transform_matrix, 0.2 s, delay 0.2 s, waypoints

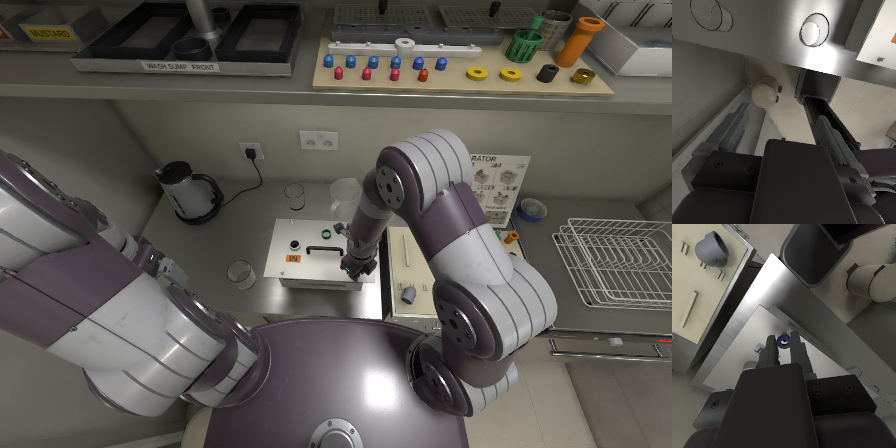R 316 -48 197, 0 0 -100, -75 66 0, 20. L 218 400 357, 1 0 -100, 0 -100 0, 94. Base. Camera 12 4 905, 55 2 -83, 3 -100 0
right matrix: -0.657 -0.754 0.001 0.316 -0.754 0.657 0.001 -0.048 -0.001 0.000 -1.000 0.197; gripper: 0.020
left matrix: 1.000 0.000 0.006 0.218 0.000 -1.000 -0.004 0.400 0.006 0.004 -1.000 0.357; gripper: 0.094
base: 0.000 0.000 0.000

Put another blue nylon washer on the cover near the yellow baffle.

right matrix: -0.657 -0.754 0.001 0.315 -0.754 0.657 0.001 -0.048 -0.001 0.000 -1.000 0.189; gripper: 0.000
left matrix: 1.000 0.000 -0.001 0.219 0.000 -1.000 0.000 0.400 -0.001 0.000 -1.000 0.357
base: 0.000 -0.001 0.000
